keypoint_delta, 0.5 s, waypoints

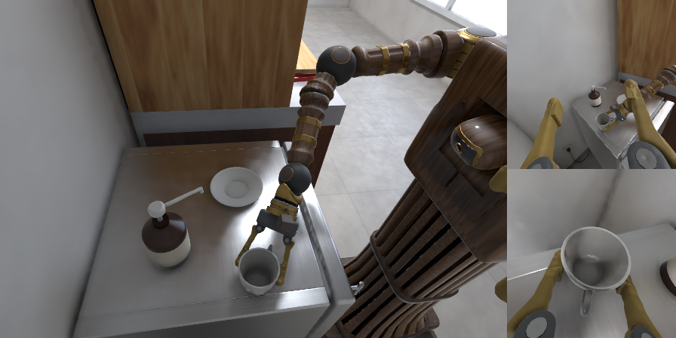R 45 562 247, -34 58 -74, -91 0 42, 78. L 232 186 123, -88 12 47, 46 -8 88, 100. Camera 1453, 4 72 70, 100 -5 0

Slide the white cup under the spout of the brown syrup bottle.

R453487559438500510479500540 L500500500501500501501499501
